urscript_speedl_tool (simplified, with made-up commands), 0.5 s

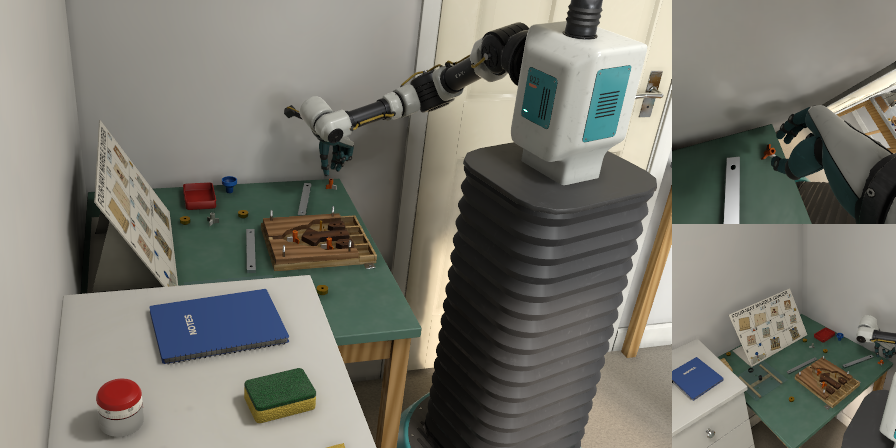R 42 917 1952, 0 100 0, 57 0 82, 28, tips 15 25 125, 24 68 126, 7 68 125, -10 40 65, -21 39 59. Base. Camera 978, 3 49 87, 100 -6 0

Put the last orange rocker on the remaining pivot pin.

speedl(in_tool([-0.001, 0.000, 0.056, 0.00, 0.00, 0.02]), a=5)
rq_move(180)
set_thumb([0.000, 0.000, 0.000])
set_index([0.000, 0.000, 0.000])
set_middle([0.000, 0.000, 0.000])
set_ring([0.000, 0.000, 0.000])
set_little([0.000, 0.000, 0.000])
set_base([0.000, 0.000, 0.000])
